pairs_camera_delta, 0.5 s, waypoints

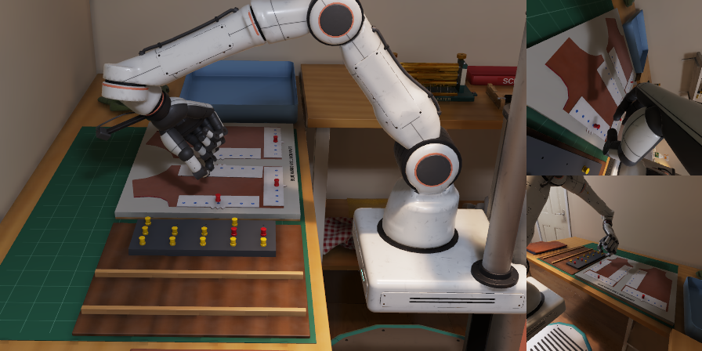R -111 -5 1528, 57 80 18, 16 -33 93, 9, tips 25 45 155, 25 89 157, 9 61 105, -14 58 93, -30 55 85. Base. Camera 785, 1 -89 -46

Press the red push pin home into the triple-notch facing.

position x=+0 y=-10 z=-5 rotation rx=+0.7 ry=-3.0 rz=+5.9 grip=+1 thumb thumb_x=+0 thumb_y=-1 thumb_z=+0 index index_x=+0 index_y=-1 index_z=+0 middle middle_x=+0 middle_y=+0 middle_z=+0 ring ring_x=+0 ring_y=+0 ring_z=+0 little little_x=+0 little_y=+0 little_z=+0 | base forward=+0 left=+0 turn_left=+0.0
